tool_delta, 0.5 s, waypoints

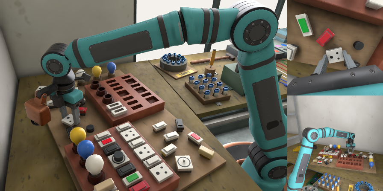R -243 526 626, 0 100 0, 86 0 -50, 47. Base. Camera 568, 2 56 83, 100 -3 0

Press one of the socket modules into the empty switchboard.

R534528443500500483490 B500500500
